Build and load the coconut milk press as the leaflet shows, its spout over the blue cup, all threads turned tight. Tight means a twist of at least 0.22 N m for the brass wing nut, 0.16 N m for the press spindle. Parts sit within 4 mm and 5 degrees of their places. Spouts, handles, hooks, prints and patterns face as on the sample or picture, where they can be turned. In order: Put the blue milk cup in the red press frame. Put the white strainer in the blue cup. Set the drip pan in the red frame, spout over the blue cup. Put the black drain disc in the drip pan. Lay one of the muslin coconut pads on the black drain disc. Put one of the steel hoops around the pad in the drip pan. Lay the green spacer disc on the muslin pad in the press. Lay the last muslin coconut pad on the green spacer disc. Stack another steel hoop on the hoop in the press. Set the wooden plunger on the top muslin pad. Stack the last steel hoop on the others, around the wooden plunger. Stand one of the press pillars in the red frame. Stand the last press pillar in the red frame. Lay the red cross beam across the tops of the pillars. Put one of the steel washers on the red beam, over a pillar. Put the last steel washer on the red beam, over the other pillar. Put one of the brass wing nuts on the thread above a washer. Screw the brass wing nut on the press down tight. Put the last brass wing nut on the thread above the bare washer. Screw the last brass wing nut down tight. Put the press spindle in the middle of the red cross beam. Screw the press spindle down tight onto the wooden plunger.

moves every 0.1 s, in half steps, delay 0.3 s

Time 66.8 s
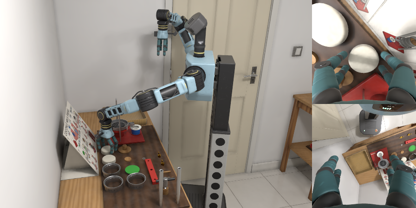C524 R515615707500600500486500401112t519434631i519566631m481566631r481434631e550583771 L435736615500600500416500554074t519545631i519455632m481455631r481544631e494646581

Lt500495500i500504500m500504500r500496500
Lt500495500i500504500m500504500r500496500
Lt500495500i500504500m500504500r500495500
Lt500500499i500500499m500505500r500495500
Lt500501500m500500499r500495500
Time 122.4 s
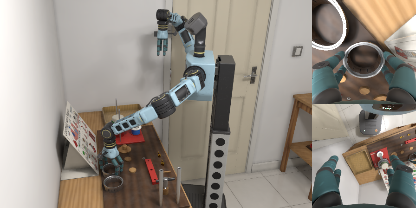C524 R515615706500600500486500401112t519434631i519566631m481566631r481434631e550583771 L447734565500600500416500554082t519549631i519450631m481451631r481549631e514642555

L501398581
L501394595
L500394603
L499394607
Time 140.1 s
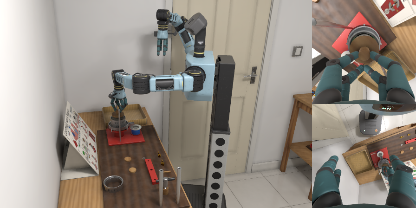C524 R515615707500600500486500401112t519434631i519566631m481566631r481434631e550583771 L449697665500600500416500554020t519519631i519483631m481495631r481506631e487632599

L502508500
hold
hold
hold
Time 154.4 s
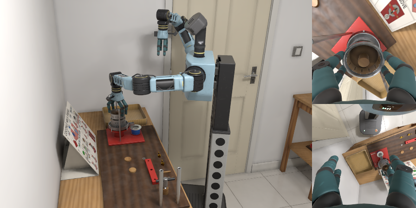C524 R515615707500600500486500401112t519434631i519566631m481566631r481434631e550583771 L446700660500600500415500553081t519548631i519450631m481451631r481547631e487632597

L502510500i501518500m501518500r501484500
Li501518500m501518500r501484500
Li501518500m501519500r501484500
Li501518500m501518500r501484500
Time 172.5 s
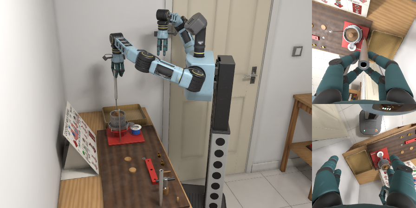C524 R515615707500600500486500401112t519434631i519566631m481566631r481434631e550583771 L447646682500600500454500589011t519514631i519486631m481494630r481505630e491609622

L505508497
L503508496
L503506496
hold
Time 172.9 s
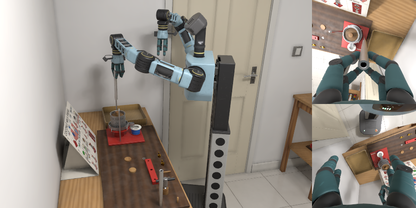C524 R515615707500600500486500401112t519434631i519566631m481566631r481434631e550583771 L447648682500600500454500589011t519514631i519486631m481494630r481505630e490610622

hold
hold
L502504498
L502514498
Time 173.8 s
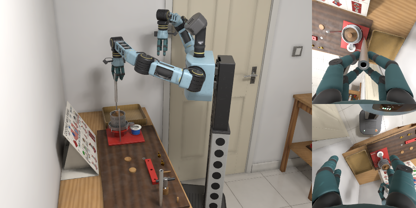C524 R515615707500600500486500401112t519434631i519566631m481566631r481434631e550583771 L447654682500600500454500589011t519514631i519486631m481494630r481505630e489612620

L502584498
L502588498
L502592498
L502592498
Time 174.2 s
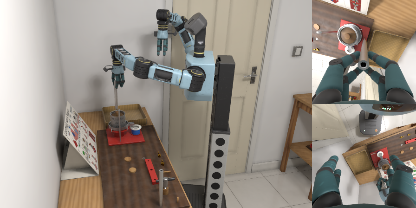C524 R515615707500600500486500401112t519434631i519566631m481566631r481434631e550583771 L446668682500600499454501589011t519514631i519486631m481494630r481505630e488619618

L504588499
L503582496
L505576497
L503568496
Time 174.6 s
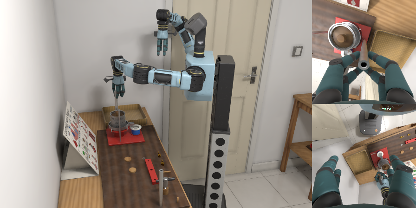C524 R515615707500600500486500401112t519434631i519566631m481566631r481434631e550583771 L446684682500600499454501589011t519514631i519486631m481494630r481505630e487626618

L502556498
L502540498
L502526498
L504514499
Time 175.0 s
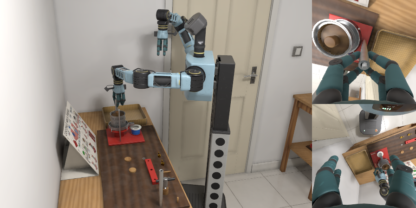C524 R515615707500600500486500401112t519434631i519566631m481566631r481434631e550583771 L446698682500600499454501589011t519514631i519486631m481494630r481505630e487633618

hold
hold
hold
Lt500496499i500508497m500506498r500494498
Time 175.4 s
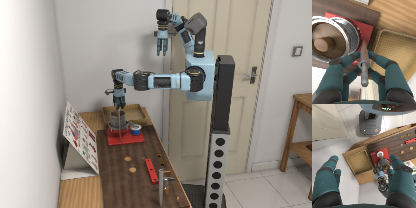C524 R515615707500600500486500401112t519434631i519566631m481566631r481434631e550583771 L446701682500600500454500589011t519514631i519486631m481494630r481505630e487634618

Lt500500499i500500501m500499500r500499500
Lt500502500i500498500m500498500r500502500
Lt500504500i500496500m500496500r500504500
Lt500510500i500490499m500487500r500515500
Lt500512500i500489499m500485500r500516500
Lt500506500i500493500r500514500
Lt500501500
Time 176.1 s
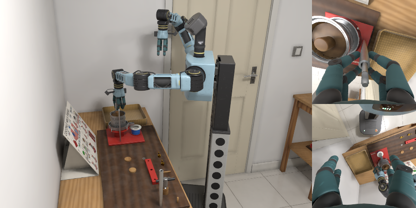C524 R515615707500600500486500401112t519434631i519566631m481566631r481434631e550583771 L446701682500600500454500589025t519521631i519480631m481486631r481513631e487634618

Lt500498500r500504500
Li500501500
L502486498
L502464498
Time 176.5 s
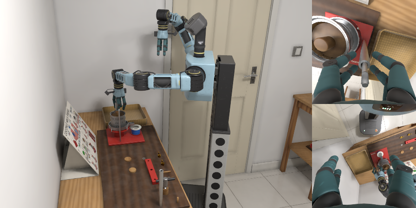C524 R515615707500600500486500401112t519434631i519566631m481566631r481434631e550583771 L446701682500600500454500589033t519525631i519475631m481477631r481523631e487634618

L502432498
L502400498
L501378494
L503366492
L509380481
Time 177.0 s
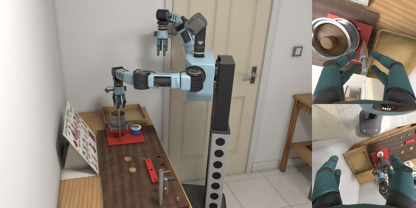C524 R515615707500600500486500401112t519434631i519566631m481566631r481434631e550583771 L446693683500600500454500589032t519524631i519476631m481476631r481524631e487629617

L517406464
L529444435
L540476402
L549498378
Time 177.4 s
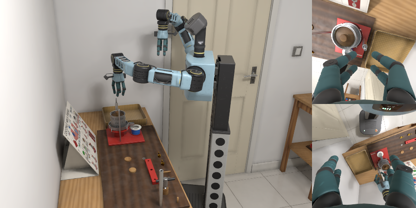C524 R515615707500600500486500401112t519434631i519566631m481566631r481434631e550583771 L447671681500600500454500589032t519524631i519476631m481476631r481524631e487620614

L555512362e527502360
L560518357500502498500
L562522357
L562522359
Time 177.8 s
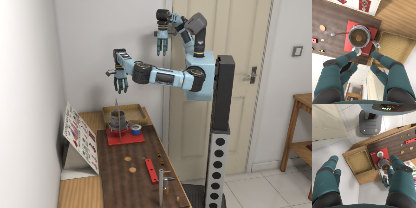C524 R515615707500600500486500401112t519434631i519566631m481566631r481434631e550583771 L455667660499600500454499589032t519524631i519476631m481476631r481524631e489618592

L560522359
L560522359498502498500
L560522359
L562522359
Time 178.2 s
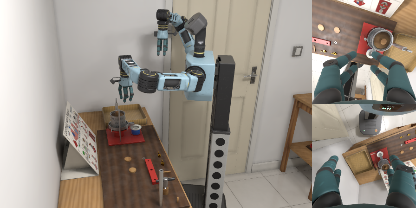C524 R515615707500600500486500401112t519434631i519566631m481566631r481434631e550583771 L464670638499600501455499589032t519524631i519476631m481476631r481524631e501621567

L562522359
L562522359496502497500
L560522359
L560522359498502498500
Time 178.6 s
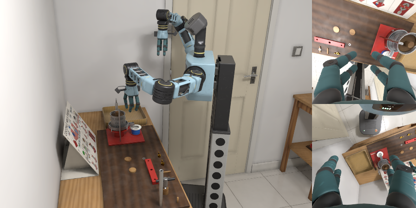C524 R515615706500600500486500401112t519434631i519566631m481566631r481434631e550583771 L474674612499600501455498589032t519524631i519476631m481476631r481524631e522626548

L560520359e642526481
L562520359498502498500e636530492
L561520361
L561522361
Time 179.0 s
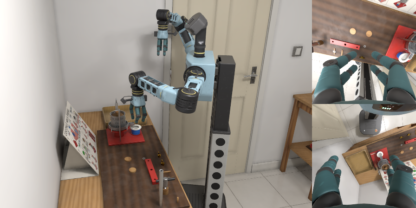C524 R515615706500600500486500401112t519434631i519566631m481566631r481434631e550583771 L483678587499600501456499590032t519524631i519476631m481476631r481524631e548631540

L560522361
L560522359498502500500e584510522
L560520359e570510522
L562520359e554506520
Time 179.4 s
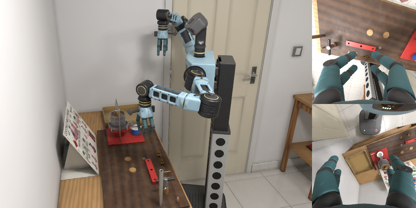C524 R515615706500600500486500401112t519434631i519566631m481566631r481434631e550583771 L494681561500600501457499590032t519524631i519476631m481476631r481524631e569635542

L564520359e538502515
L561522361496502497500e529502512
L558522369e513500506
L550520388e506502503
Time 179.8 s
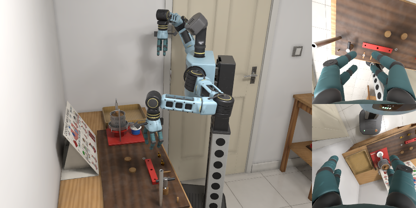C524 R515615706500600500486500401112t519434631i519566631m481566631r481434631e550583771 L505685533499600502458498591032t519524631i519476631m481476631r481524631e580636545

L540516413e500500500
L526512443
L514506472
hold
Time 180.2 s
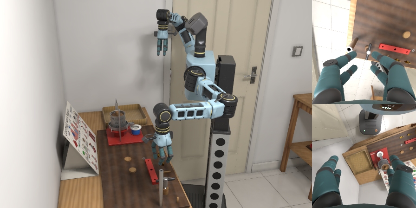C524 R515615706500600500486500401112t519434631i519566631m481566631r481434631e550583771 L512689514500600501459499591032t519524631i519476631m481476631r481524631e581637546

hold
hold
hold
hold
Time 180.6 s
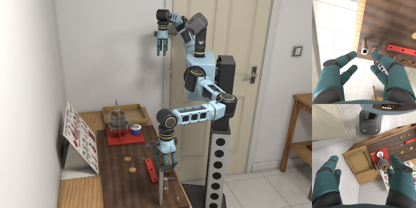C524 R515615706500600500486500401112t519434631i519566631m481566631r481434631e550583771 L515690508500600500459500591032t519524631i519476631m481476631r481524631e581636545

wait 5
L501498504
L501498506
hold
hold
hold
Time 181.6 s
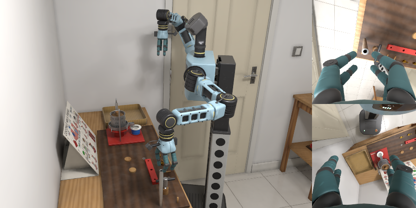C524 R515615706500600500486500401112t519434631i519566631m481566631r481434631e550583771 L515690508500600500459500591032t519524631i519476631m481476631r481524631e581636545

L502514502
L501530504
L501544504
L501550504
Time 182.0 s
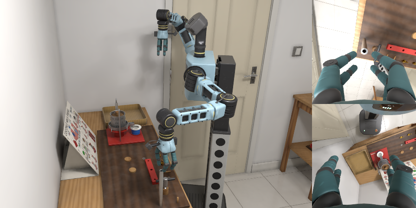C524 R515615706500600500486500401112t519434631i519566631m481566631r481434631e550583771 L515691509500600500459500591032t519524631i519476631m481476631r481524631e581636545

L502548502
L502542502e496512499
L502530500
L502518500
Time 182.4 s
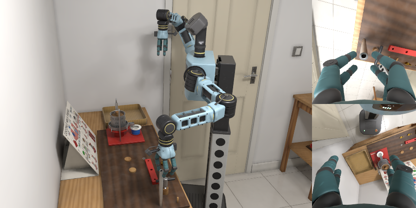C524 R515615706500600500486500401112t519434631i519566631m481566631r481434631e550583771 L515699509501600500459500591032t519524631i519476631m481476631r481524631e581637545

L502508502
hold
hold
hold
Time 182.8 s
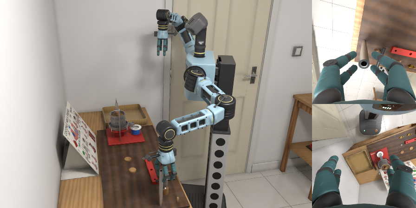C524 R515615706500600500486500401112t519434631i519566631m481566631r481434631e550583771 L514704509501600500459500591032t519524631i519476631m481476631r481524631e581638545

Lt500495500i500506500m500505500r500495500
hold
Lt500495500
Lt500495500i500506500m500504500r500495500
Lt500495500i500505500m500504500r500495500
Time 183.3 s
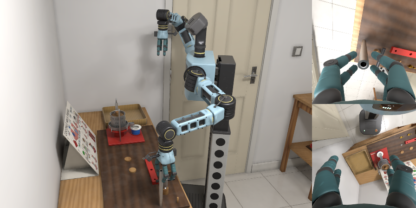C524 R515615706500600500486500401112t519434631i519566631m481566631r481434631e550583771 L514704509500600500459500591025t519521631i519479631m481479631r481521631e581638545

Lt500495500i500505500m500504500
Lt500495500i500506500m500504500r500495500
Lt499500500i500501500m500504500r500495500
Lm500504500
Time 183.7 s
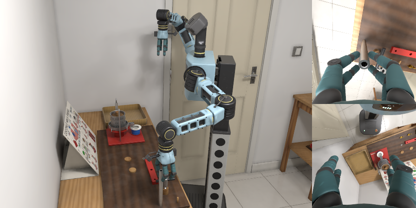C524 R515615706500600500486500401112t519434631i519566631m481566631r481434631e550583771 L514704509500600500459500591015t519516631i519484631m481483631r481516631e581638545

Lt500501499m500504500r500495500
Lm500504500r500495500
Lm500504500
Lm500504500r500495500
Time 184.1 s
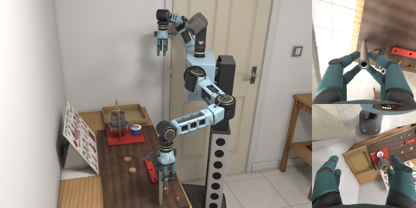C524 R515615706500600500486500401112t519434631i519566631m481566631r481434631e550583771 L514704509500600500459500591015t518516631i519485632m481488631r481511631e581638545

Lt500499500i500504499m500501500r500499500
Lt500496499i500509497m500505498r500495498
Lt500493498i500514495m500509496r500491495
Lt500491497i500514494m500511495r500489494
Lt500490497m500511495r500489495
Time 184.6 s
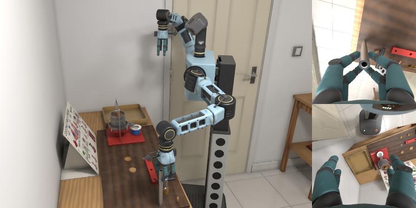C524 R515615706500600500486500401112t519434631i519566631m481566631r481434631e550583771 L514704509500600500459500591015t519516631i519485632m481491631r481507631e581638545

Lm500510495
hold
Lt500492497
hold
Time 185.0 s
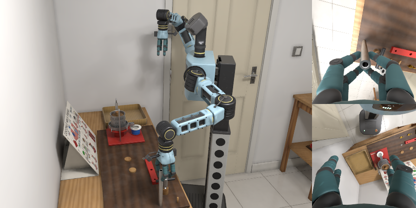C524 R515615706500600500486500401112t519434631i519566631m481566631r481434631e550583771 L514704509501600500459500591012t519515631i519487631m481493630r481505630e581638545

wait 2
L502492500
L502484500
L502464502
L501444504
L501416506e504490501
L499396510e502492500
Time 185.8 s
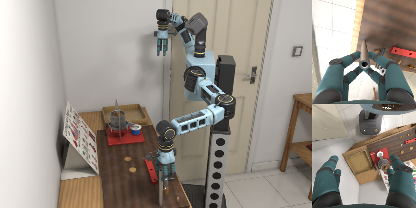C524 R515615706500600500486500401112t519434631i519566631m481566631r481434631e550583771 L514702509500600500459500591012t519515631i519487631m481493630r481505630e581638545

L493386521
L485386536
L473400561e493456493
Re500500500 L464416584e491446495
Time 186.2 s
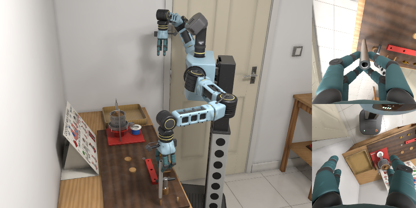C524 R515615706500600500486500401112t519434631i519566631m481566631r481434631e550583771 L514687510500600500458500591012t519515631i519487631m481493630r481505630e582636546

L453436607e483446494
L445450624502502500500e471466490
L441460633
L440466639
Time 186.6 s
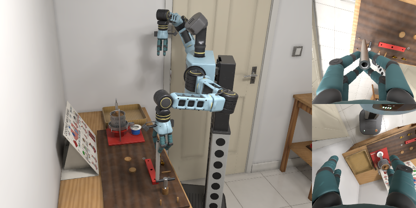C524 R515615706500600500486500401112t519434631i519566631m481566631r481434631e550583771 L509670521500600499458501591012t519515631i519487631m481493630r481505630e580628545

L438468641
L438470641
L438470641
L438468643
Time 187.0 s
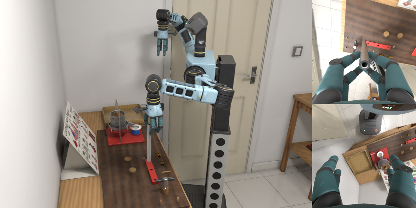C524 R515615706500600500486500401112t519434631i519566631m481566631r481434631e550582771 L498663544500600499459501591012t519515631i519487631m481493630r481505630e571625542

L438468643
L440468643
L440468643
Re500502500 L440468643502500502500e348508546
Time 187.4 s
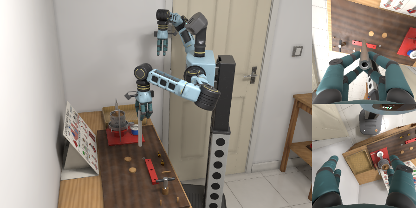C524 R515615706500600500486500401112t519434631i519566631m481566631r481434631e550582771 L487657569500600499459501591012t519515631i519487631m481493630r481505630e550626540

L440468643e354500563
L440466641e366478577
L440468641e383456585
L443468637502502502500e407434586
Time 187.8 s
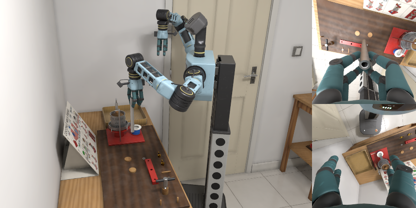C524 R515615706500600500486500401112t519434631i519566631m481566631r481434631e550583771 L476652595500600500459500591012t519515631i519487631m481493630r481505630e523627548

L446470628e427424587
L452472615e446426583
L461478592e457444577
L470482571e469466560
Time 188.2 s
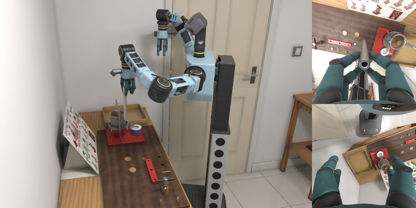C524 R515615706500600500486500401112t519434631i519566631m481566631r481434631e550583771 L465647620501600500460501592012t519515631i519487631m481493630r481505630e504618564

L480488546
L489494525
L495496509
L499498504
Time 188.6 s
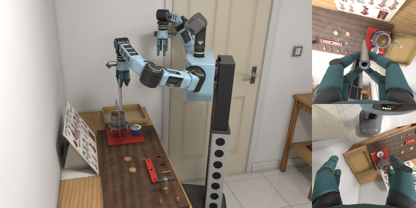C524 R515615707500600500486500401112t519434631i519566631m481566631r481434631e550583771 L458643636500600500460500592012t519515631i519487631m481493630r481505630e498610576

hold
hold
hold
hold
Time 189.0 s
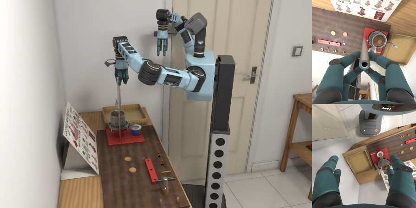C524 R515615707500600500486500401112t519434631i519566631m481566631r481434631e550583771 L457642638500600500460500592012t519515631i519487631m481493630r481505630e497610577

hold
hold
hold
hold
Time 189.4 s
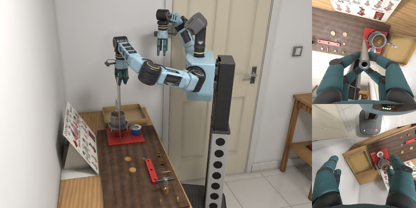C524 R515615707500600500486500401112t519434631i519566631m481566631r481434631e550583771 L457642638500600500460500592012t519515631i519487631m481493630r481505630e497610577

hold
hold
hold
L504498499
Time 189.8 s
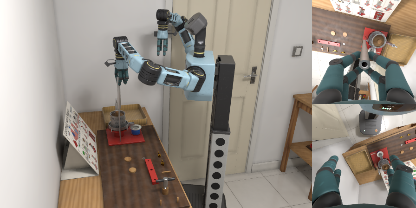C524 R515615707500600500486500401112t519434631i519566631m481566631r481434631e550583771 L457642638500600500460499592012t519515631i519487631m481493630r481505630e497610577

L505498497
hold
hold
hold
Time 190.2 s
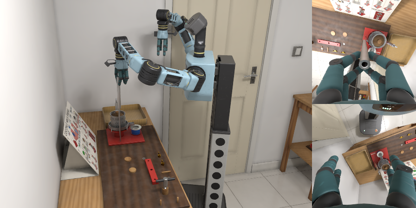C524 R515615707500600500486500401112t519434631i519566631m481566631r481434631e550583771 L457642638500600500460499592012t519515631i519487631m481493630r481505630e498610576

L502500502
L501502506
L499504510t500491496i500513495
L498506514
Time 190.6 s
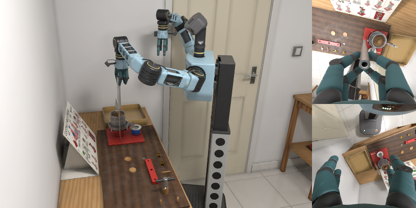C524 R515615707500600500486500401112t519434631i519566631m481566631r481434631e550583771 L457642638500600500460499592012t519515631i519487631m481493630r481505630e498610576

L498506516
L498506516
L498506514
hold
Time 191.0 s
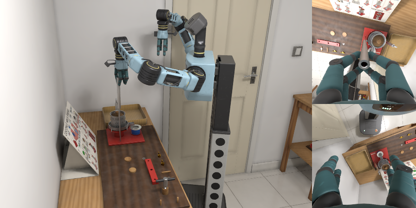C524 R515615707500600500486500401112t519434631i519566631m481566631r481434631e550583771 L456644640500600500460500592011t519514630i519486631m481493630r481505630e497610578

L501502504
hold
hold
hold
